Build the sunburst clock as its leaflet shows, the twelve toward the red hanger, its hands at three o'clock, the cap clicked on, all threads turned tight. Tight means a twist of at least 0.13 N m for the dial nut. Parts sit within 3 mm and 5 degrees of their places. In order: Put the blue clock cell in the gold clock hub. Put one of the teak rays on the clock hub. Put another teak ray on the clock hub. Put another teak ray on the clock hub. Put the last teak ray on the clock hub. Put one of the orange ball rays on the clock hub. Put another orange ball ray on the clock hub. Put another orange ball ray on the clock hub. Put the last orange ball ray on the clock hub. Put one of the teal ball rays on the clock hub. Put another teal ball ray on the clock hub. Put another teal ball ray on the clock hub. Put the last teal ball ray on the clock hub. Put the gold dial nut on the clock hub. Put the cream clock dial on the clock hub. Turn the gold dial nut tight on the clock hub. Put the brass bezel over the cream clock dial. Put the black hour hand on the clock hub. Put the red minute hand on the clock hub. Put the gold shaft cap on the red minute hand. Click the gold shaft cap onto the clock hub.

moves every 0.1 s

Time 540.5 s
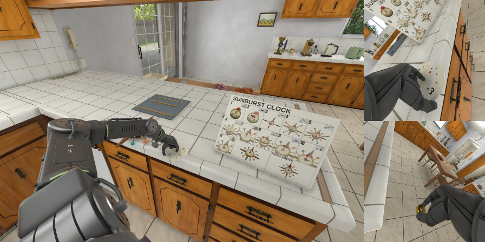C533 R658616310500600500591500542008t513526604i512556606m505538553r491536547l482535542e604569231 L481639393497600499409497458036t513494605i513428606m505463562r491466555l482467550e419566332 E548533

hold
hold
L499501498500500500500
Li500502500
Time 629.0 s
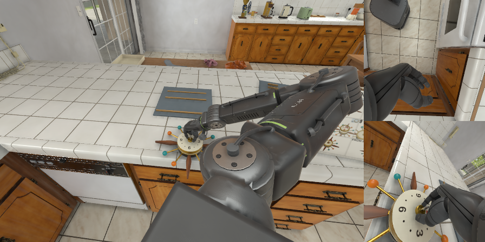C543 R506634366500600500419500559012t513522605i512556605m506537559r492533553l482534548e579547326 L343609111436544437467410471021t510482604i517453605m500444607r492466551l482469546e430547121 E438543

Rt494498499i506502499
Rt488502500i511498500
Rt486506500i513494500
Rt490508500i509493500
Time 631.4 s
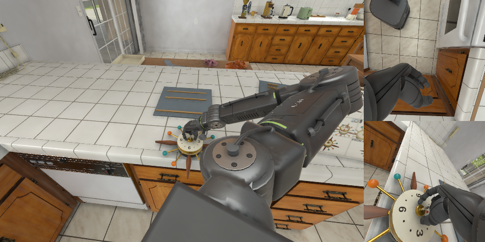C543 R506634366500600500419500559008t498525605i526553605m506537559r492533553l482534548e579547326 L343609111436544437467410471021t510482604i517453605m500444607r492466551l482469546e430547121 E438543

Rt503510499i498491498
Rt508511499i494489497
Rt509507500i494492498
Rt509506500
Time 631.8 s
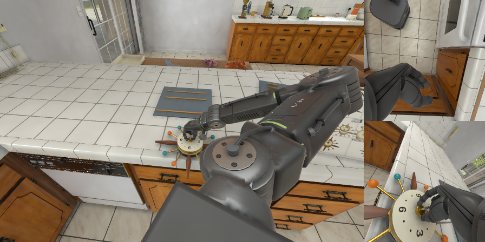C543 R506634366500600500419500559002t501529605i524550605m506537559r492533553l482534548e579547326 L343609111436544437467410471021t510482604i517453605m500444607r492466551l482469546e430547121 E438543

Rt509506499
R501501500t509506498i495493497
Rt510506498i494493497
Rt511507497i494493496
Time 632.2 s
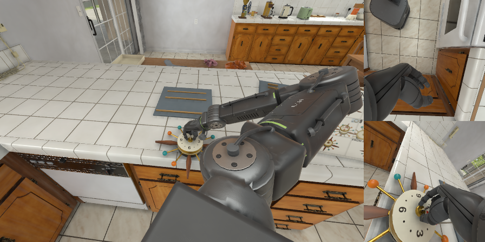C543 R506634366500600500419500559006t504526604i520552605m506537559r492533553l482534548e579547326 L343609111436544437467410471021t510482604i517453605m500444607r492466551l482469546e430547121 E438543

Rt511508497i494492496
Rt510510497
Rt509511497i497490497
Rt504500500i498500500
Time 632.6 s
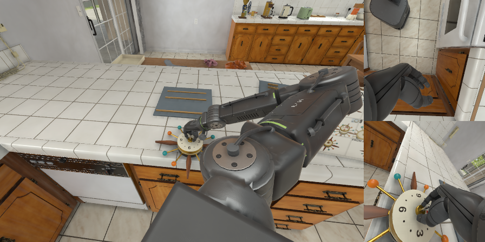C543 R506635366500600500419500559010t511524604i513554605m506537559r492533553l482534548e579547326 L343609111436544437467410471021t510482604i517453605m500444607r492466551l482469546e430547121 E438543

Rt503498500i499503500
Rt502496500i500504500
Rt499497500i501503500
Rt492499500i506501500
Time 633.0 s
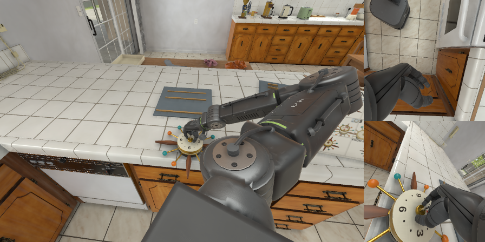C543 R506635366500600500419500559015t512520604i513558605m506537559r492533553l482534548e579547326 L343609111436544437467410471021t510482604i517453605m500444607r492466551l482469546e430547121 E438543

Rt487503500i511497500
Rt486506500i513494500
Rt491508500i508493500
Rt500509500i501491499
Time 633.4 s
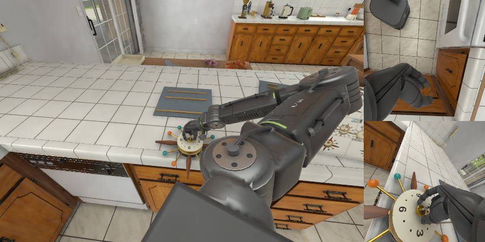C543 R506635366500600500419500559007t497526605i526552605m506537559r492533553l482534548e579547326 L343609111436544437467410471021t510482604i517453605m500444607r492466551l482469546e430547121 E438543

Rt507511499i495489498
Rt509511499i494489497
Rt509506499i495492497
Ri495493497
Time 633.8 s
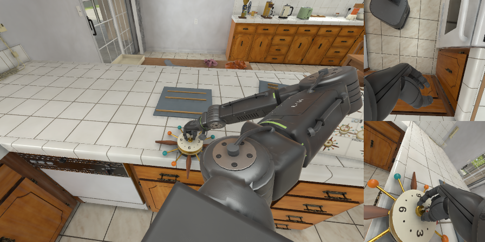C543 R506635366500600500419500559002t501529605i524550605m506537559r492533553l482534548e579547326 L343609111436544437467410471021t510482604i517453605m500444607r492466551l482469546e430547121 E438543

Rt509506499i495493497
Rt510506498i495493497
Rt511507498i495493497
Rt511508497i494492496
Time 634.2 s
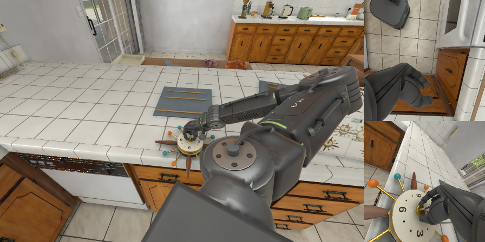C543 R506635366500600500419500559007t505526605i519553605m506537559r492533553l482534548e579547326 L343609111436544437467410471021t510482604i517453605m500444607r492466551l482469546e430547121 E438543

Rt511509497
Ri496491497
Rt508511497
Rt503499500i498501500
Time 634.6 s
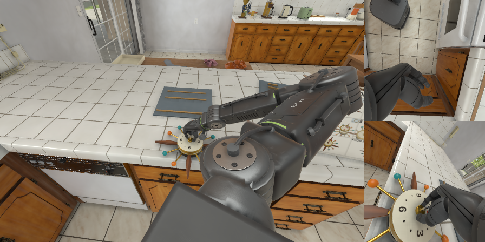C543 R506635366500600500419500559010t512524605i513555605m506537559r492533553l482534548e579547326 L343609111436544437467410471021t510482604i517453605m500444607r492466551l482469546e430547121 E438543

Rt502496500i499504500
Rt500496499
Rt495498499i504502499
Rt489501500i509499500
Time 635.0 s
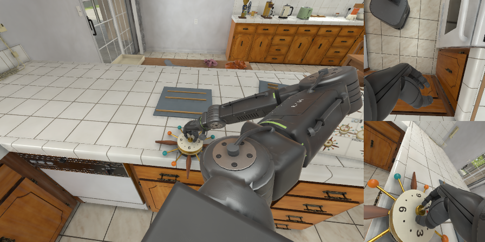C543 R506635366500600500419500559015t510520604i515558605m506537559r492533553l482534548e579547326 L343609111436544437467410471021t510482604i517453605m500444607r492466551l482469546e430547121 E438543

Rt486505500i513495500
Rt489508500i510493500
Rt496509500i504492499
Rt504510499i497491498
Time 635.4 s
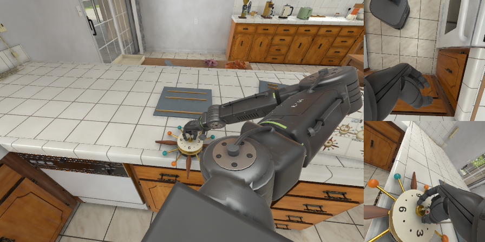C543 R506635366500600500419500559004t498528604i526551605m506537559r492533553l482534548e579547326 L343609111436544437467410471021t510482604i517453605m500444607r492466551l482469546e430547121 E438543

Rt509511499i495489497
Rt510506500i495492498
hold
Rt509505499i495493497
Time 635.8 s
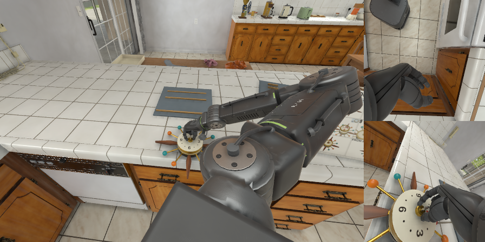C543 R506635366500600500419500559002t501529605i523550605m506537559r492533553l482534548e579547326 L343609111436544437467410471021t510482604i517453605m500444607r492466551l482469546e430547121 E438543

Rt510506498i495493497
Rt511506498i494493497
Rt511507498i494493497
Rt511508498i494492497
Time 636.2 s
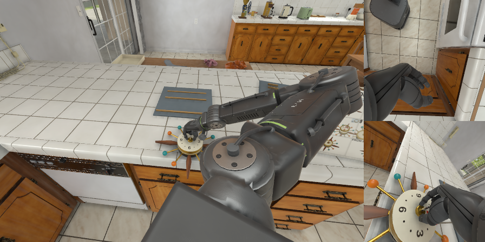C543 R506635366500600500419500559008t506525605i518553605m506537559r492533553l482534548e579547326 L343609111436544437467410471021t510482604i517453605m500444607r492466551l482469546e430547121 E438543

Rt510510497i495491497
Rt509511497
Rt504500499i498500499
Rt502497499i499503499
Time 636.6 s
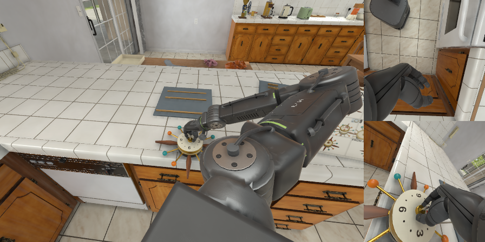C543 R506635366500600500419500559011t512523605i513555605m506537559r492533553l482534548e579547326 L343609111436544437467410471021t510482604i517453605m500444607r492466551l482469546e430547121 E438543

Rt501496499i499504499
Rt497497500i502503500
Rt492500500i508500500
Rt487504500i513496500
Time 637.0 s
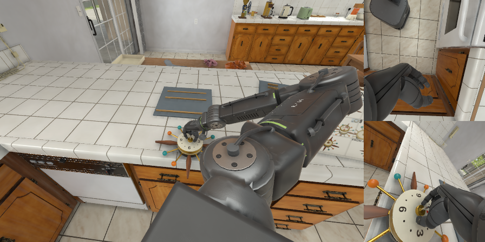C543 R506635366500600500419500559015t508520604i517558605m506537559r492533553l482534548e579547326 L343609111436544437467410471021t510482604i517453605m500444607r492466551l482469546e430547121 E438543

Rt487507500i513493500
Rt493508500i507493500
Rt501509500i499491499
Rt507511499i494490497
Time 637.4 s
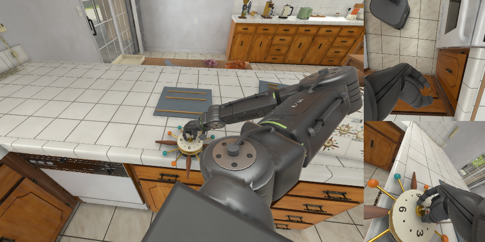C543 R506635366500600500419500559002t499529604i526550605m506537559r492533553l482534548e579547326 L343609111436544437467410471021t510482604i517453605m500444607r492466551l482469546e430547121 E438543

Rt509510499i494490497
Rt509506500i495493498
Rt509506499i495493498
Rt509506498i494493497
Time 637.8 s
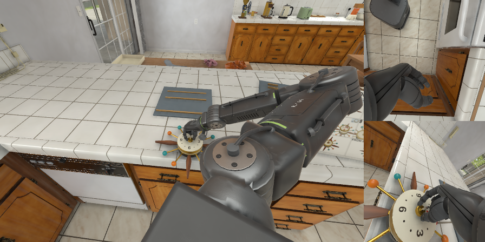C543 R506635366500600500419500559003t502528605i523551605m506537559r492533553l482534548e579547326 L343609111436544437467410471021t510482604i517453605m500444607r492466551l482469546e430547121 E438543

Rt510506498i494493497
Rt511507498i495492497
Ri495492497
Rt510510497i495491497
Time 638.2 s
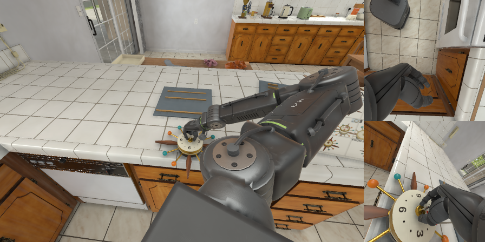C543 R506635366500600500419500559008t507525605i517553605m506537559r492533553l482534548e579547326 L343609111436544437467410471021t510482604i517453605m500444607r492466551l482469546e430547121 E438543

Rt509511497
hold
Rt504498499i499502499
Rt502496499i499505499
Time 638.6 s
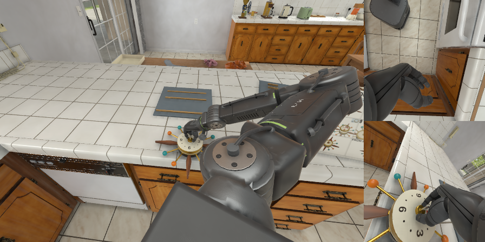C543 R506635366500600500419500559011t512523605i512555605m506537559r492533553l482534548e579547326 L343609111436544437467410471021t510482604i517453605m500444607r492466551l482469546e430547121 E438543

Rt500496499i501504499
Rt494498500i506502500
Rt488502500i511498500
Rt486506500i513494500
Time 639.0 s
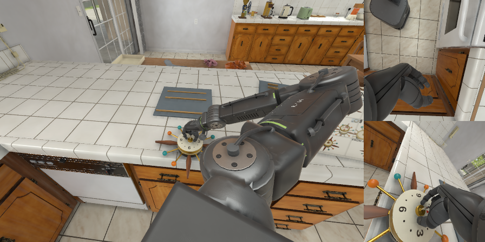C543 R506635366500600500419500559015t508520604i518558605m506537559r492533553l482534548e579547326 L343609111436544437467410471021t510482604i517453605m500444607r492466551l482469546e430547121 E438543

Rt490508500i509492500
Rt498509500i502492500
Rt505510499i496490498
Rt509511499i494489497
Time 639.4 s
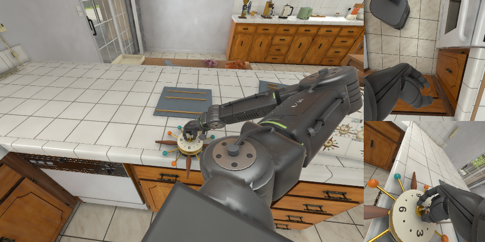C543 R506635366500600500419500559002t500529604i525550605m506537559r492533553l482534548e579547326 L343609111436544437467410471021t510482604i517453605m500444607r492466551l482469546e430547121 E438543

Rt509506500i495492498
Ri495493498
Rt509506499i495493497
Rt510506498i495493496
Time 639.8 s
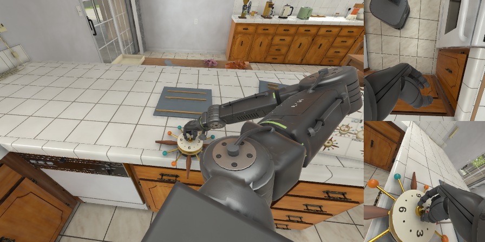C543 R506635366500600500419500559003t502528605i522550605m506537559r492533553l482534548e579547326 L343609111436544437467410471021t510482604i517453605m500444607r492466551l482469546e430547121 E438543

Rt511507498i494493497
Rt511507498i494493497
Rt511509497i494492497
Rt510510497i496491497
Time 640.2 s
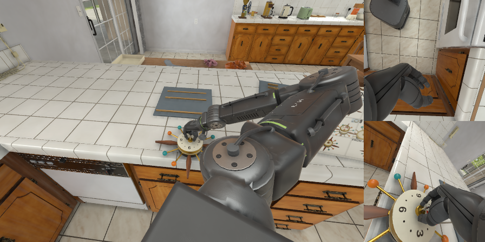C543 R506635366500600500419500559009t508524605i515554605m506537559r492533553l482534548e579547326 L343609111436544437467410471021t510482604i517453605m500444607r492466551l482469546e430547121 E438543

hold
Rt504499500i498501500
Rt502496500i498504500
hold
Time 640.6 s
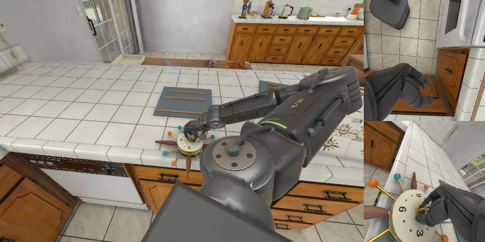C543 R506635366500600500419500559013t513522605i512557605m506537559r492533553l482534548e579547326 L343609111436544437467410471021t510482604i517453605m500444607r492466551l482469546e430547121 E438543

Rt496497499i503503499
Rt490501499i509499499
Rt486505500i513496500
Rt487507500i512493500
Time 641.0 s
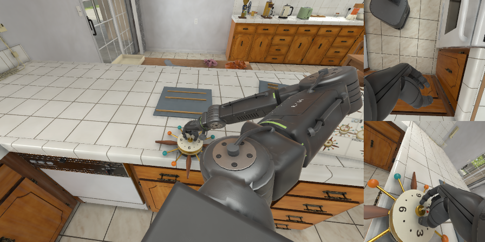C543 R506635366500600500419500559012t502522604i523556605m506537559r492533553l482534548e579547326 L343609111436544437467410471021t510482604i517453605m500444607r492466551l482469546e430547121 E438543

Rt495508500i506492500
Rt503510499i498491498
Rt509511499i494489497
Rt510507500i494492498
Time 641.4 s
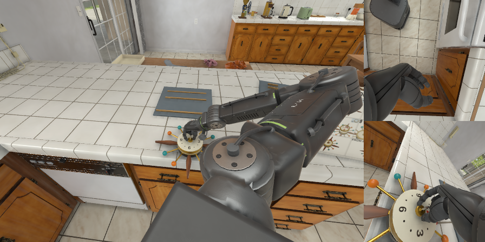C543 R506635366500600500419500559001t500530604i525549605m506537559r492533553l482534548e579547326 L343609111436544437467410471021t510482604i517453605m500444607r492466551l482469546e430547121 E438543

R501500500
Rt509506499i495493497
Ri495493497
Rt510506498i494493497
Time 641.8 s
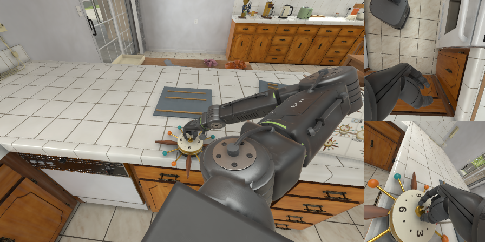C543 R506635366500600500419500559004t502528605i522551605m506537559r492533553l482534548e579547326 L343609111436544437467410471021t510482604i517453605m500444607r492466551l482469546e430547121 E438543

Rt511507498i494493497
Rt511508497i494492496
Rt510509497i495491497
Rt509510497
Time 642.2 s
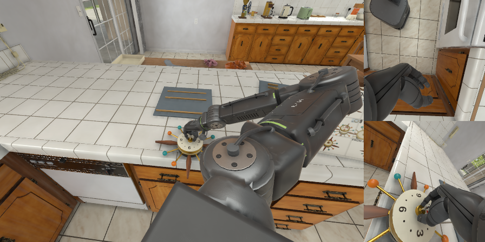C543 R506635366500600500419500559009t508524605i515554605m506537559r492533553l482534548e579547326 L343609111436544437467410471021t510482604i517453605m500444607r492466551l482469546e430547121 E438543

Rt505500500i498500500
Rt503498500i499502500
Rt502496500i500504500
Rt498497499i501503499
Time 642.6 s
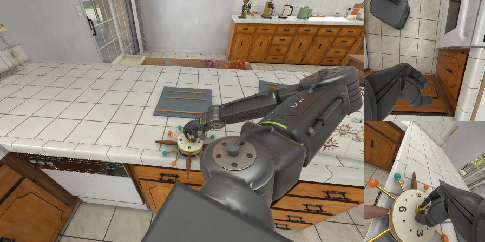C543 R506635366500600500419500559013t513521605i512557605m506537559r492533553l482534548e579547326 L343609111436544437467410471021t510482604i517453605m500444607r492466551l482469546e430547121 E438543

Rt492499499i506501499
Rt487503500i511497500
Rt486506500i513494500
Rt492508500i509493500
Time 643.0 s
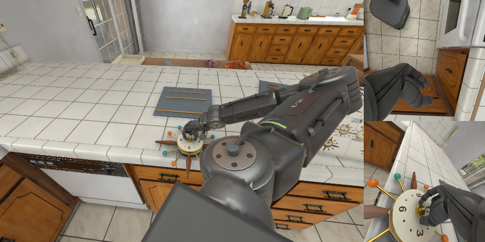C543 R506635366500600500419500559010t499524604i525554605m506537559r492533553l482534548e579547326 L343609111436544437467410471021t510482604i517453605m500444607r492466551l482469546e430547121 E438543

Rt500509500i502491499
Rt506511499i495490498
Rt509510499i494489497
Rt509506500i494492498
